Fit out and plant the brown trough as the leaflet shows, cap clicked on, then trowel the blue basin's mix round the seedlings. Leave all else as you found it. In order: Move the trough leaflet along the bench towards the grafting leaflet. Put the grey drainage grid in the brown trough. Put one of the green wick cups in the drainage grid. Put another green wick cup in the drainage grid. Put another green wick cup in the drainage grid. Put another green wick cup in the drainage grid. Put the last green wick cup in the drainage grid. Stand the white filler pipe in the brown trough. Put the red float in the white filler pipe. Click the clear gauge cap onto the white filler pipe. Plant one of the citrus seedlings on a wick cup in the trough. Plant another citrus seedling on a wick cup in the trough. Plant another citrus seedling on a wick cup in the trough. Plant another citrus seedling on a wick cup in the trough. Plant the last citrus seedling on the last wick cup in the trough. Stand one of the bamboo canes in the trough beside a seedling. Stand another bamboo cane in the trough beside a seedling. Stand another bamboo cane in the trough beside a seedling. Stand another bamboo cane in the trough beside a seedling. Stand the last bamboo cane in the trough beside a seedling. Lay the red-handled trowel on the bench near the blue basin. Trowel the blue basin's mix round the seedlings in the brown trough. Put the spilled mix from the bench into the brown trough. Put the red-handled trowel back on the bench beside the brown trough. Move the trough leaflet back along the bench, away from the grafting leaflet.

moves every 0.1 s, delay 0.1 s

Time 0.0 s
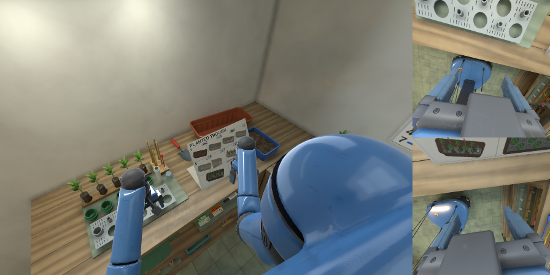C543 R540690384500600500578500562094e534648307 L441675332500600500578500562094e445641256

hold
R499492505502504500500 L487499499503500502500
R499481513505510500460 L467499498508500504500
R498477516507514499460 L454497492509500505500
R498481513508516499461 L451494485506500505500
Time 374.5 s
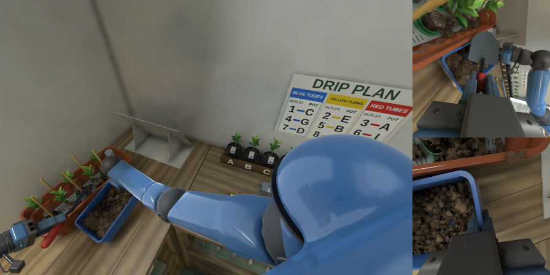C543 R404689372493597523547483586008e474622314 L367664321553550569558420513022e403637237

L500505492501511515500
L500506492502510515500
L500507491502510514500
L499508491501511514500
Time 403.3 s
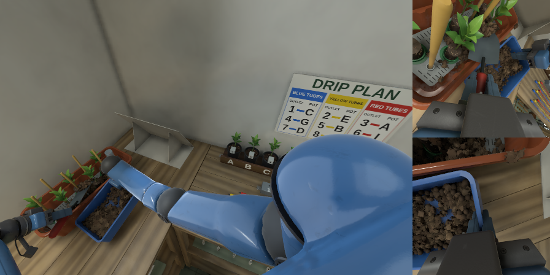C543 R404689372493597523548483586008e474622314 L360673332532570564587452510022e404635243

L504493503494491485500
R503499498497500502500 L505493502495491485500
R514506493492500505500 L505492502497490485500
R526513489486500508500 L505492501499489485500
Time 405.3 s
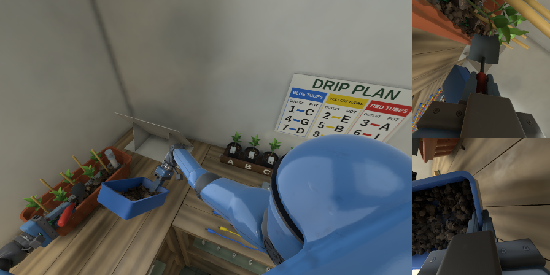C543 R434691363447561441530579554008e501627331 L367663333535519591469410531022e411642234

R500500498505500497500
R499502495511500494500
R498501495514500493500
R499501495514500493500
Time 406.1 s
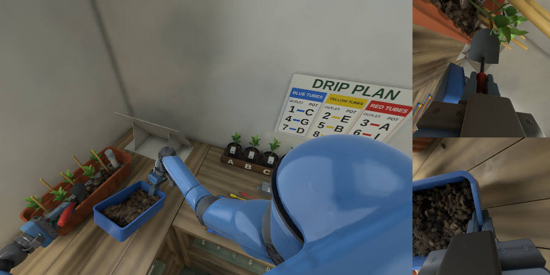C543 R432694361462587468543547577008e502638316 L367663334535519592468410531022e411643233

R484502503513500493500
R478502507513500493500
R473501510513499493500
R470498511513499494500
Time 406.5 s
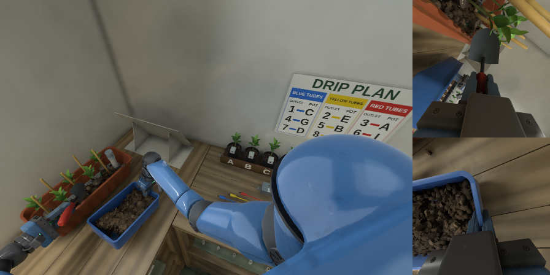C543 R424696364475596490547521585008e496638312 L367663334535519592469410531022e411643233

R469491512513500494500
R469486512513500493500
R469481512513500493500
R471480510512500494500
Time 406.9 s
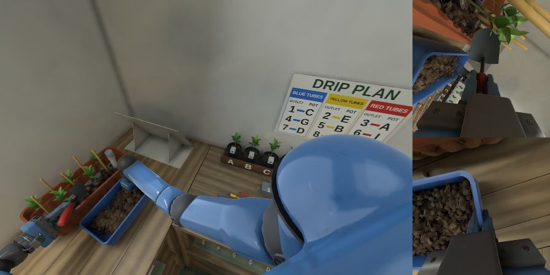C543 R411693369488598513548495588008e483629313 L367663333535519592468410531022e411643233

R482486506507500497500
R495493501
hold
hold
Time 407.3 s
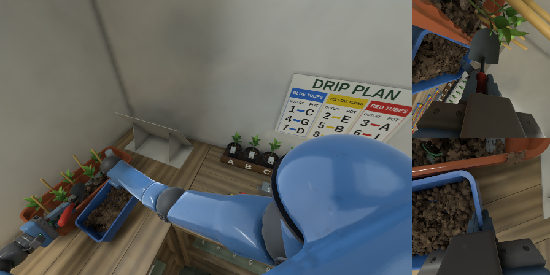C543 R404689372493597523547483586008e474621314 L367663334535519592468410531022e412643233

hold
hold
hold
hold
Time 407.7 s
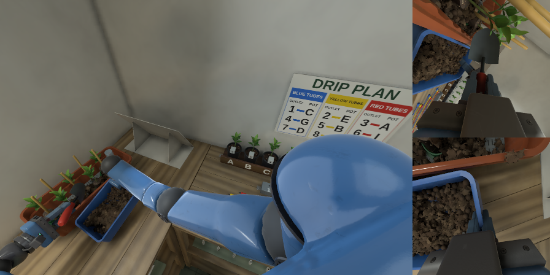C543 R404689372493597523547483586008e474621314 L367663334535519592468410531022e411643233

hold
hold
hold
hold
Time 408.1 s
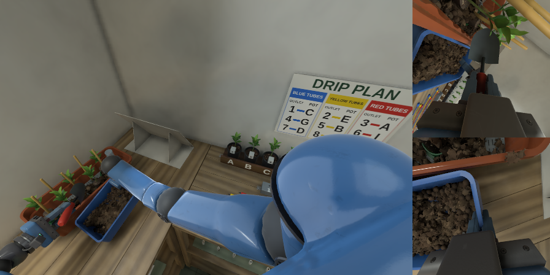C543 R404689372493597523547483586008e474621314 L367663333535519592468410531022e411643233

hold
hold
hold
hold
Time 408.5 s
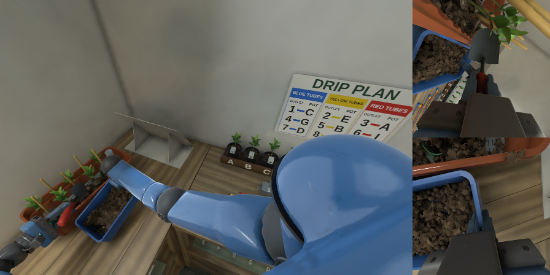C543 R404689372493597523547483586008e474621314 L367663334535519592468410531022e411643233

hold
hold
L502496494501505506500
L503494489502510512500
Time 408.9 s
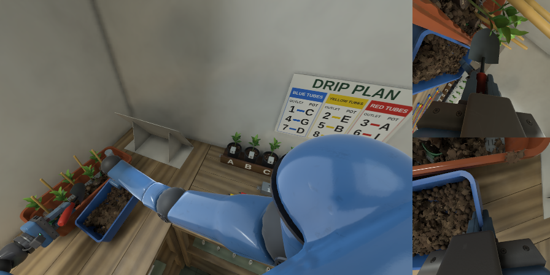C543 R404689372493597523547483586008e474621314 L367663333536519591470410531022e411643233

L502495488502511515500
L501497490502511515500
L501499492501511515500
R500498499 L501500492501511514500
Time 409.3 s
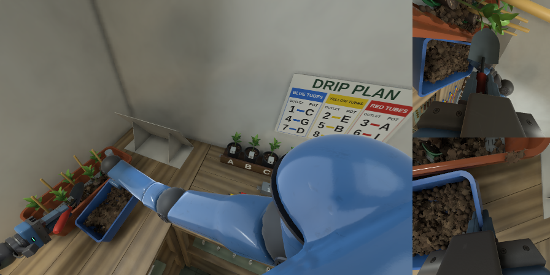C543 R404689372493597523547483586008e474621314 L368662329546526585496405531022e408641234

L501500492502511514500
L501501492502511515500
L500501492501511515500
L500502492501511514500
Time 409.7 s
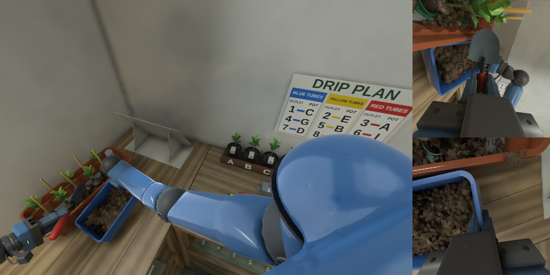C543 R404689372493597523547483586008e474621314 L368662325553535577523406527022e404638236

L500503491501511514500
L500503491501511515500
L500503492502511515500
L500503492502511514500
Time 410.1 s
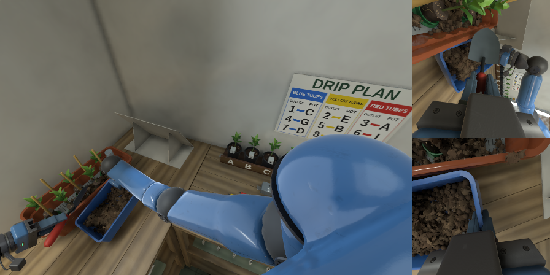C543 R404689372493597523547483586008e474621314 L367664322556546569548414519022e402636237

L500503491501511514500
L500504491501511515500
L499505492502511515500
L499505492502511514500
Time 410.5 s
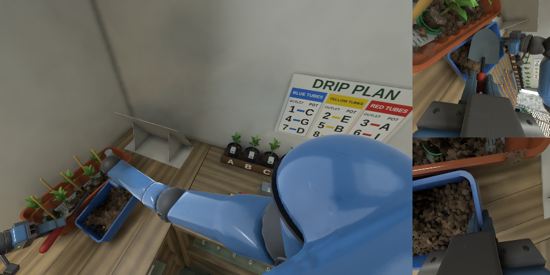C543 R404689372493597523547483586008e474621314 L367667318555557560568427507022e401635238

L499505492501511515500
L498507492501511515500
L498508491501511514500
L497509492502511514500
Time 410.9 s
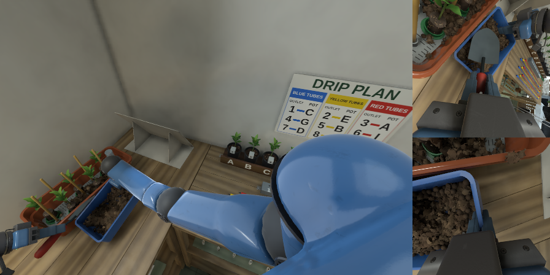C543 R404689372493597523547483586008e474621314 L366670315551568552583444492022e402636239

L497511493502511515500
L497512493501511515500
L496514494501511515500
L496515496502511515500
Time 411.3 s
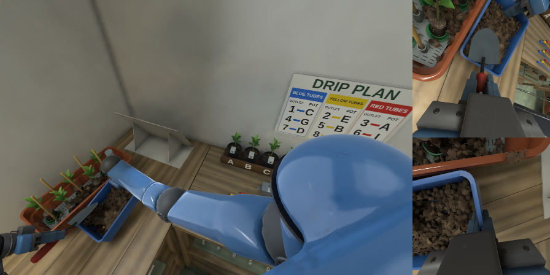C543 R404689372493597523547483586008e474621314 L364676312543578546590464476022e404637239

L498516501503510514500
L501516509503510514500
L506514519504509513500
L511510527505508511500
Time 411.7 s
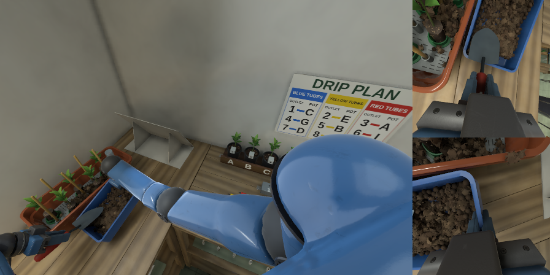C543 R404689372493597523547483586008e474621314 L364683315532584543590486460022e407638239

L514507530506506508500
L516506531507504504500
L517505532509502500500
L518504531509500497500
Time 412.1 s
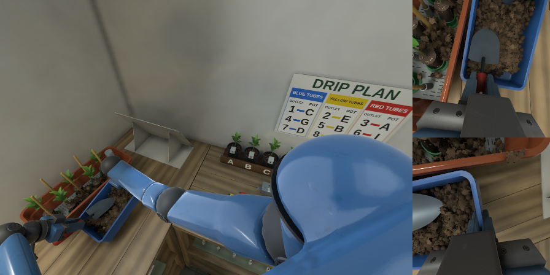C543 R404689372494597524547482586009e474621314 L370687328529582550588499452022e410639243

L519502531508500496500
L517500528507499496500
L511496513505499498500
L505492496503499499500
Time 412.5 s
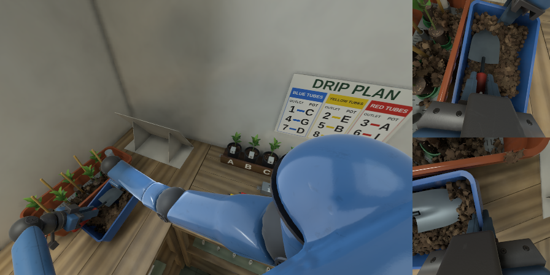C543 R404689372494597524548482586009e474621314 L377688341534573559587499451022e411637247

L505491484505500498500
L506491478507500497500
L503492473506500496500
L498493471504500497500
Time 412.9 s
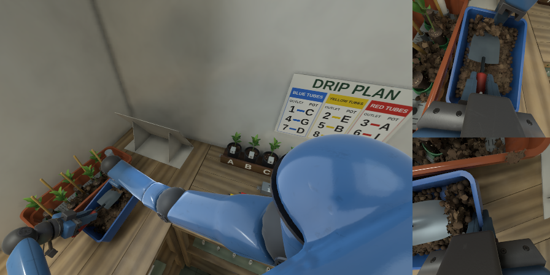C543 R404689372493597523547483586008e474621314 L379685334535568565588500452022e415642241

L494496471503500498500
L493498473
L496499483
L499499494
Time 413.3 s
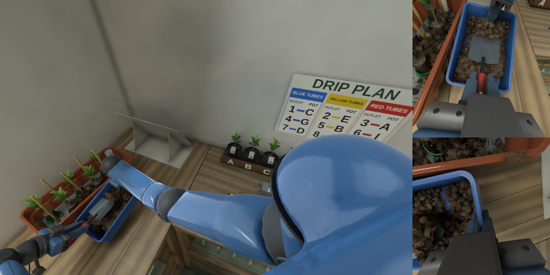C543 R404689372493597523547483586008e474621314 L376683322537564567588499452022e417645232

hold
hold
hold
hold
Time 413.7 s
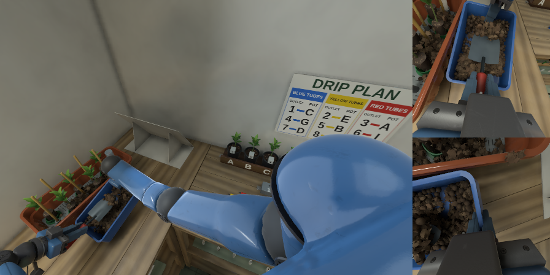C543 R404689372493597523547483586008e474621314 L376683321537564567588499452022e417646232

hold
hold
hold
hold
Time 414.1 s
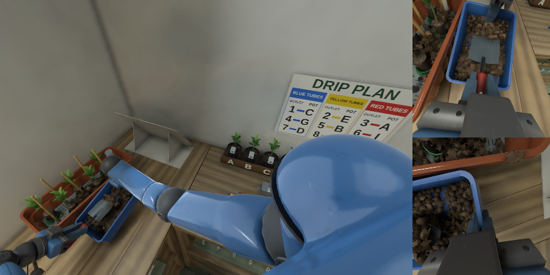C543 R404689372493597523547483586008e474621314 L376683321537564567588499452022e417646232

hold
hold
hold
hold
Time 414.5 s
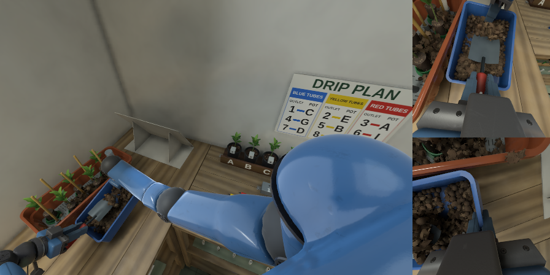C543 R404689372493597523547483586008e474621314 L376683321537564567588499452022e417646232

hold
L496486496501498501500
L491475494500495502500
L489477499500490503500
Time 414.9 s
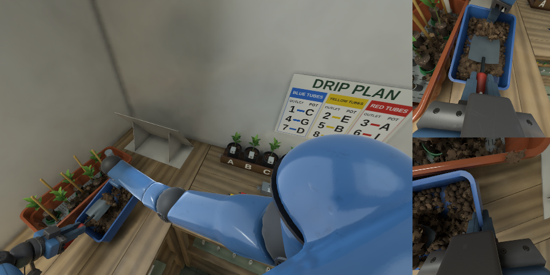C543 R404689372493597523547483586008e474621314 L375680320535565568589500454022e417646231

L488484506501485503500
L484491511499483500500
L480496513497484495500
L477500514495488490500
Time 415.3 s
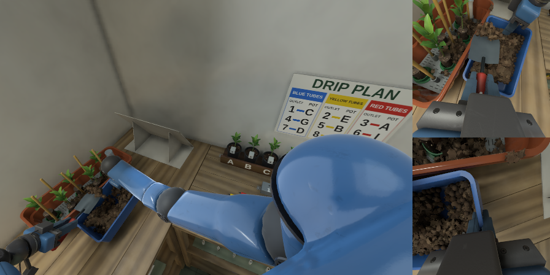C543 R404689372493597523547483586008e474621314 L368674324518566573597501475022e419647231

L477503513494492486500
L482502511494493485500
L490500508494492485500
L497496506493492485500
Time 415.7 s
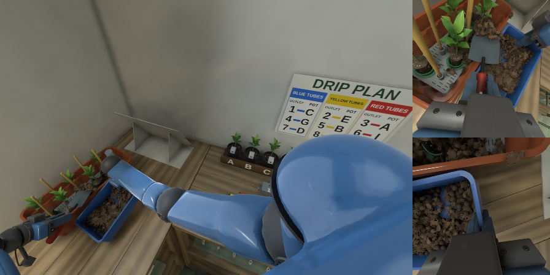C543 R404689372493597523547483586008e475621314 L359675329523569569597478490022e410640238

L502494505493492485500
L505494504493492486500
L505495504492492486500
L504494504493492485500
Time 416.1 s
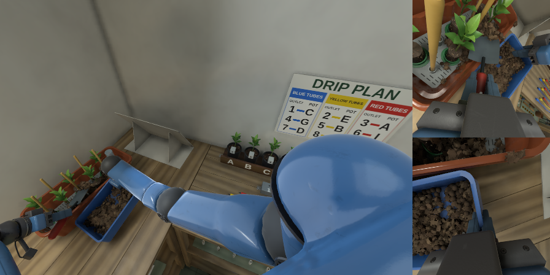C543 R404689372493597523547483586008e474621314 L360674332530570564590456506022e404635243

L504494504493492485500
L505493503494492485500
L505492502496491485500
L505492501497490485500
